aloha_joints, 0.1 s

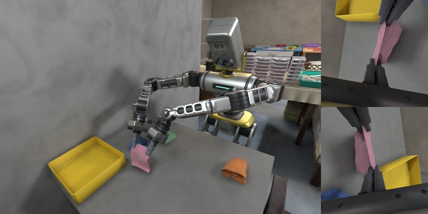R joints 83 51 -87 91 71 -51 -53, 607 -222 111, 59 24 -77, 79 6 62, 3. L joints 100 -11 -114 60 74 -53 -6, 600 -124 111, 62 -15 -77, -78 -6 -62, 3. Torso joints 332. Base. Camera 943 330 637, -63 -63 -45, -68 73 -8
[1.743, -0.184, -1.993, 1.043, 1.284, -0.925, -0.107, 0.03, 1.455, 0.891, -1.514, 1.589, 1.246, -0.891, -0.928, 0.03, 0.332, 0.000, 0.000, 0.000]

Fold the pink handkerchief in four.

[1.753, -0.172, -2.001, 1.111, 1.252, -0.936, -0.041, 0.04, 1.442, 0.925, -1.517, 1.646, 1.218, -0.888, -0.894, 0.03, 0.332, 0.000, 0.000, 0.000]
